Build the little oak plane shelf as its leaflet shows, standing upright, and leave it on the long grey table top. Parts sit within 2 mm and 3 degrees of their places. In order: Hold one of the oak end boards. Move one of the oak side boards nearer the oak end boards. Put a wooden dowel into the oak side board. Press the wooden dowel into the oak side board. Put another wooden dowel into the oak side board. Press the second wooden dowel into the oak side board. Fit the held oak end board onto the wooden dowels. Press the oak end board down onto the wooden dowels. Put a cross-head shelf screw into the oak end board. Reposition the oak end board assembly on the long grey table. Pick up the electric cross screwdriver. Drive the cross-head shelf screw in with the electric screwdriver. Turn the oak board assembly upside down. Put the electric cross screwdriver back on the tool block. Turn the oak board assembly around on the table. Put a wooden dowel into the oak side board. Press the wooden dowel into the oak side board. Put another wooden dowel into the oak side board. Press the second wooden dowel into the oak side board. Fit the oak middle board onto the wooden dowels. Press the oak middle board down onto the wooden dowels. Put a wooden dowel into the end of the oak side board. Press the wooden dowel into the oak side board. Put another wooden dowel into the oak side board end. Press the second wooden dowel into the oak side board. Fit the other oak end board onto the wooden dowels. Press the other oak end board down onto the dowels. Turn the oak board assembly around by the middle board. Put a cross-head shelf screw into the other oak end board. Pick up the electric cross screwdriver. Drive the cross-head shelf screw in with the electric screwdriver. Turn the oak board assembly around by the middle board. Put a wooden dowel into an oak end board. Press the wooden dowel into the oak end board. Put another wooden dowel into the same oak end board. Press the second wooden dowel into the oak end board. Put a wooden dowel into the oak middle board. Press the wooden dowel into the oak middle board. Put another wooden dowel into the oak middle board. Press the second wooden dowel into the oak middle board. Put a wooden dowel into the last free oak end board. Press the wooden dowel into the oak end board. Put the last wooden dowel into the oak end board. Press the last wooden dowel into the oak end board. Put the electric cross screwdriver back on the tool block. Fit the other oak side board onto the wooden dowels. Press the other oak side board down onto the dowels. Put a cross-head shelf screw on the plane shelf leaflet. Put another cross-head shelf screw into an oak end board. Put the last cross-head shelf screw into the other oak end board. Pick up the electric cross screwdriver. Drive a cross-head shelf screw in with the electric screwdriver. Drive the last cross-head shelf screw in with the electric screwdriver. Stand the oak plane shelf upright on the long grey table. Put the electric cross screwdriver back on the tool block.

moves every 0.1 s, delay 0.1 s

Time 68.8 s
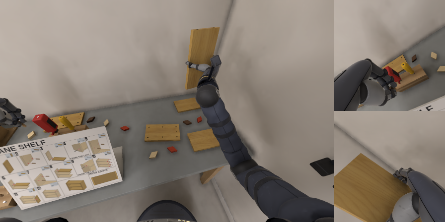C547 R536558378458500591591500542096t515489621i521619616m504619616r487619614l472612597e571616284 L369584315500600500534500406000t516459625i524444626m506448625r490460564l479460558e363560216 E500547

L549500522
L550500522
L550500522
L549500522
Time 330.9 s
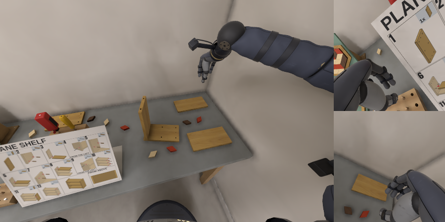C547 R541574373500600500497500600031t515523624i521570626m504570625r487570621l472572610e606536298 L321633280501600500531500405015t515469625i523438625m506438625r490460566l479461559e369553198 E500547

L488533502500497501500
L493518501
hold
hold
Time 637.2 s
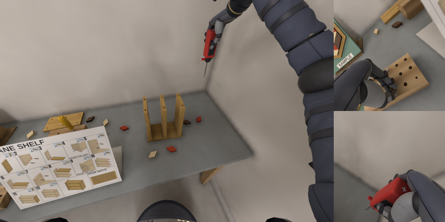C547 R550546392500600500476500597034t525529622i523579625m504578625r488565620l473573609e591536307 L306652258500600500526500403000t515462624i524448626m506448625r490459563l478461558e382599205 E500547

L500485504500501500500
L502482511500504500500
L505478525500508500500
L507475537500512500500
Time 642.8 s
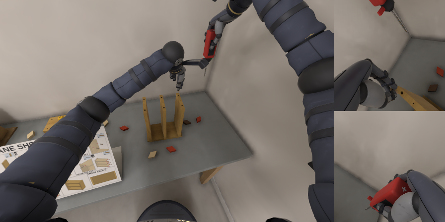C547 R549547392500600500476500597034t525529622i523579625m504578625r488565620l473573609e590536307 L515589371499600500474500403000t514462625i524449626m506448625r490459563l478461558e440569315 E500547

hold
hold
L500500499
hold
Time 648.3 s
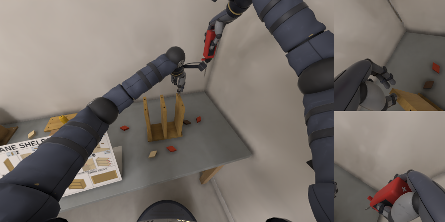C547 R550546392500600501476499597034t525529622i523579625m504578625r488565620l473573609e591536309 L517596377498599490473490404015t514468623i524438626m506438625r490460566l479461560e448571316 E500547

Lt503502502
hold
L498525503t503502502
hold
L498523503t504502503
L498514503
L499504502
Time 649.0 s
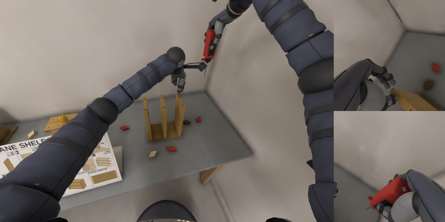C547 R550546392500600501476499597034t525529622i523579625m504578625r488565620l473573609e591536309 L517596377498599489473489404015t514467624i524438626m506438625r490460566l479461560e448571316 E500547

L500494501t503503501e497493502
L500483498
L500476496t500501499
L500476495501500500500t498499499
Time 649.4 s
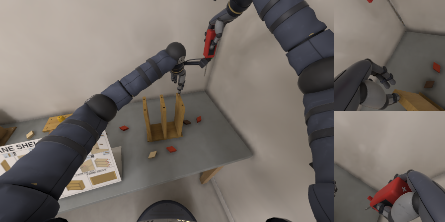C547 R550546391500600500476500597034t525529622i523579625m504578625r488565620l473573609e590536306 L516592375497599488474488404017t518470626i524438626m506438625r490460566l479461560e447567314 E500547

L500486497t498499499
Lt498499499
hold
hold
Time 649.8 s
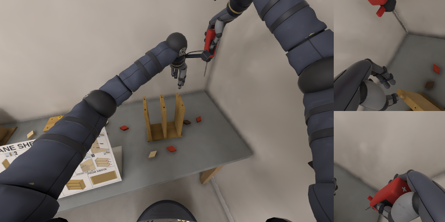C547 R549546392500600500476500597034t525529622i523579625m504578625r488565620l473573609e590536307 L516586375497599489474489404016t516469625i524438626m506438625r490460566l479461560e448564316 E500547

hold
hold
hold
L500499499
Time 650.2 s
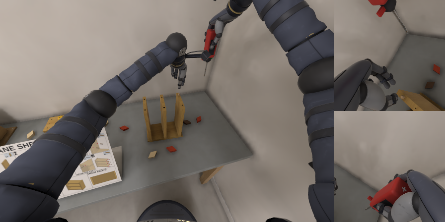C547 R550546392500600500476500597034t525529622i523579625m504578625r488565620l473573609e590536307 L516586375497599489474489404016t515469625i524438626m506438625r490460566l479461560e448564315 E500547

hold
hold
L499500499
hold
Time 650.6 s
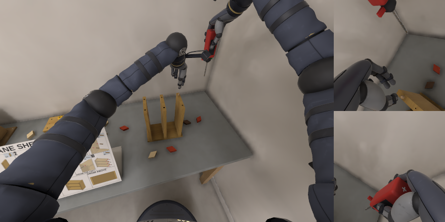C547 R550546392500600500476500597034t525529622i523579625m504578625r488565620l473573609e590536307 L516586374497599489474489404016t515469625i524438626m506438625r490460566l479461560e448564315 E500547

L499505499
L499513500
L499516501
L499514501
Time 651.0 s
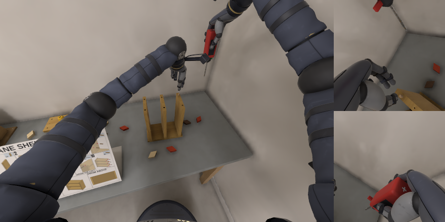C547 R550546392500600500476500597034t525529622i523579625m504578625r488565620l473573609e590536307 L516590375497599489474489404016t515469625i524438626m506438625r490460566l479461560e447566315 E500547

L499512500
L500511500
L500510500
L500510500
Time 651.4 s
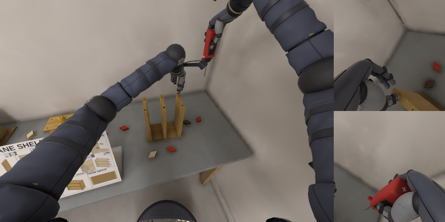C547 R550546392500600500476500597034t525529622i523579625m504578625r488565620l473573609e590536307 L516595375497599489474489404016t515469625i524438626m506438625r490460566l479461560e447569315 E500547

L499511500
L499516501
L499520502
L499524503t501501501
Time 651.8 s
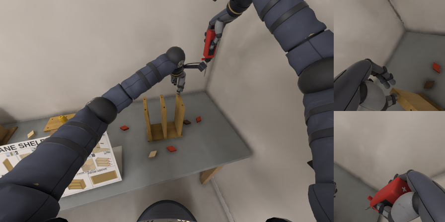C547 R550546392500600500476499597034t525529622i523579625m504578625r488565620l473573609e591536308 L516596376498599490474490404015t514468624i524438626m506438625r490460566l479461560e447571316 E500547

L498527503
Lt503502502
L498526504
Lt504503502
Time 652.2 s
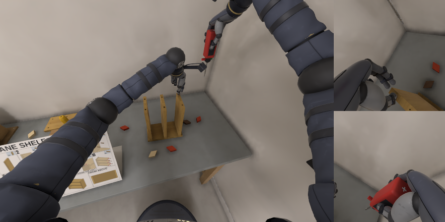C547 R550546392500600501476499597034t525529622i523579625m504578625r488565620l473573609e591536309 L517597377498599490474490404014t513467623i524438626m506438625r490460566l479461560e447571316 E500547

Lt504503502
hold
Lt505503503
L498520503t505504503
L498509502
L499496502
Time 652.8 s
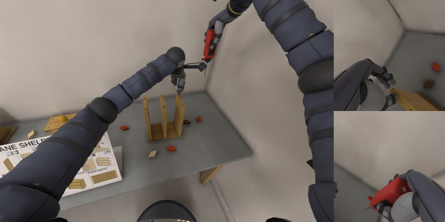C547 R550546392500600501476499597034t525529622i523579625m504578625r488565620l473573609e591536309 L516596377498599489474489404014t514467624i524438626m506438625r490460566l479461560e448571316 E500547

L500482500
L501472497
L500469495t498499499
L499478497t497498498e501486502
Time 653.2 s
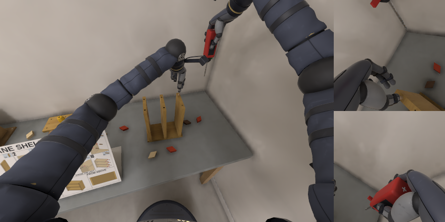C547 R550546391500600500476500597034t525529622i523579625m504578625r488565620l473573609e590536306 L516589375497599488474488404018t518471626i524438626m506438625r490460566l479461560e448566314 E500547

L499491499e499490502
Le499497501
hold
L500499500
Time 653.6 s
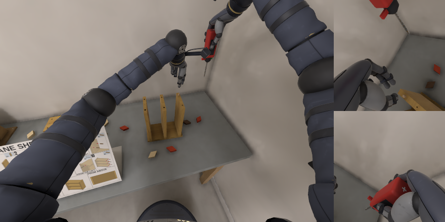C547 R550546392500600500476500597034t525529622i523579625m504578625r488565620l473573609e590536307 L516584375497599489474489404016t516469624i524438626m506438625r490460566l479461560e448563316 E500547

Le498494501
Le492485502
Le489476503
Le489474502
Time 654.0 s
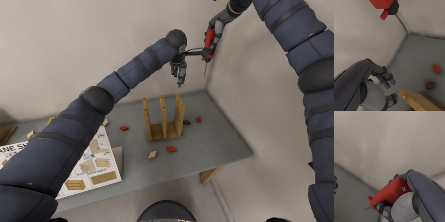C547 R549546392500600500476500597034t525529622i523579625m504578625r488565620l473573609e590536307 L516584375497599489474489404016t515469624i524438626m506438625r490460566l479461560e446560316 E500547

Re500500500 L500500500e491473500
Le494472500
Le494471498
L499499499e495471497
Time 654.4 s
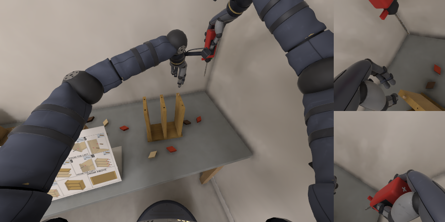C547 R550546392500600500476500597034t525529622i523579625m504578625r488565620l473573609e590536307 L516584375497599489474489404016t515469624i524438626m506438625r490460566l479461560e442548316 E500547

Le497472496
L499500499e501473496
Le502475495
hold
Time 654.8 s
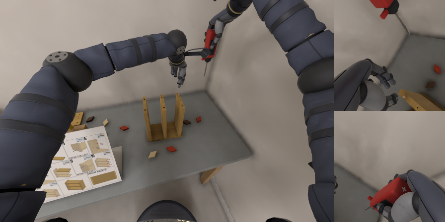C547 R550546392500600500476500597034t525529622i523579625m504578625r488565620l473573609e590536307 L516584375497599489474489404016t515469624i524438626m506438625r490460566l479461560e441535315 E500547

hold
hold
L499500500
hold
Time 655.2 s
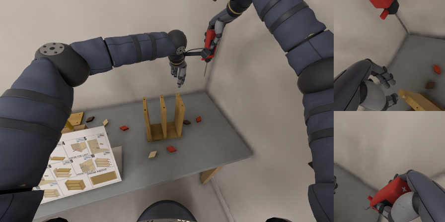C547 R550546392500600500476500597034t525529622i523579625m504578625r488565620l473573609e590536307 L516584375498599489474489404016t515469624i524438626m506438625r490460566l479461560e441532314 E500547

L493499498
L478497495501501500500
L462495492502502500500
L450494490502502499500e450493490
